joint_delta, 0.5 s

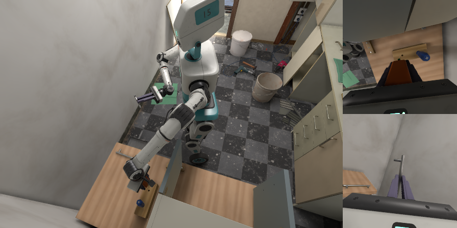R joints 51 23 -108 113 -61 -77 -86, 454 59 201, 87 45 18, 42 -89 18, 11. L joints -29 133 -25 72 -26 62 121, 378 632 202, -2 -1 -100, 42 91 -2, 42. Torso joints 396. Base. Camera 188 861 1187, 3 -56 -83, -100 3 -6

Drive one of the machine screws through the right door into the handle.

R500500500500499500501489 L629516471722398435321490 B500500500
